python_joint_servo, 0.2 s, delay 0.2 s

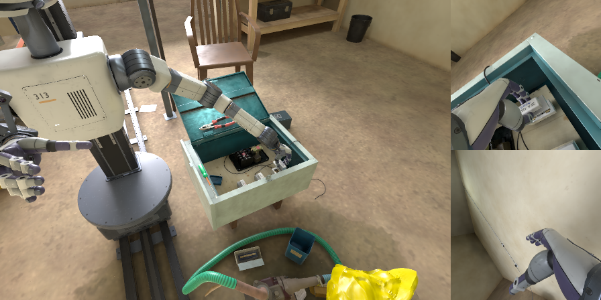R joints 132 21 -128 133 -8 -80 -155, 498 53 923, 46 89 1, 80 -43 41, 96, tips 15 -12 123, 21 106 124, 4 106 125, -13 107 122, -28 104 102. L joints -25 48 21 64 25 -48 76, 247 756 302, 9 -7 -99, 2 -100 7, 20, tips 15 -29 123, 23 -62 125, 6 -66 125, -10 -42 57, -22 -42 52. Torso joints 350. Base. Camera 848 204 1200, -65 26 -71, 40 92 -2
right.servo_j([2.311, 0.363, -2.237, 2.327, -0.135, -1.399, -2.697])
right.gripper.move(0.096)
right.move_thumb(0.015, -0.012, 0.123)
right.move_index(0.021, 0.106, 0.124)
right.move_middle(0.004, 0.106, 0.125)
right.move_ring(-0.013, 0.107, 0.122)
right.move_little(-0.028, 0.104, 0.102)
left.servo_j([-0.437, 0.838, 0.361, 1.121, 0.441, -0.832, 1.326])
left.gripper.move(0.020)
left.move_thumb(0.015, -0.029, 0.123)
left.move_index(0.023, -0.062, 0.125)
left.move_middle(0.006, -0.066, 0.125)
left.move_ring(-0.010, -0.042, 0.057)
left.move_little(-0.022, -0.042, 0.052)
torso.move(0.350)
base.move(0.000, 0.000, 0.000)

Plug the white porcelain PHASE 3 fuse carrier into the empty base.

right.servo_j([2.311, 0.364, -2.237, 2.327, -0.136, -1.399, -2.697])
left.servo_j([-0.363, 0.823, 0.317, 1.020, 0.421, -0.774, 1.304])
left.gripper.move(0.003)
left.move_thumb(0.017, -0.041, 0.120)
left.move_index(0.022, -0.058, 0.124)
left.move_middle(0.006, -0.055, 0.121)
left.move_ring(-0.010, -0.043, 0.056)
left.move_little(-0.022, -0.041, 0.051)
